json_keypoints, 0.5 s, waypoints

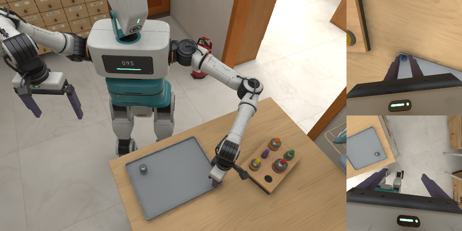R 439 -179 1230, 0 0 -100, 0 -100 0, 128. L 495 392 869, 0 0 -100, 82 -58 0, 34. Base. Camera 918 208 1871, -61 -2 -80, -4 100 1
{"right": {"points": [439.2, -178.6, 1349.8, 439.2, -104.6, 1229.8, 439.2, -252.6, 1229.7]}, "left": {"points": [495.0, 391.2, 988.8, 516.7, 376.3, 868.7, 472.8, 407.2, 868.9]}, "base": [0.0, 0.0, 0.000]}

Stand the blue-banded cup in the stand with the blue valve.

{"left": {"points": [494.9, 391.2, 988.8, 502.8, 386.1, 868.7, 486.5, 397.6, 868.8]}, "base": [-0.1, 0.0, 0.000]}
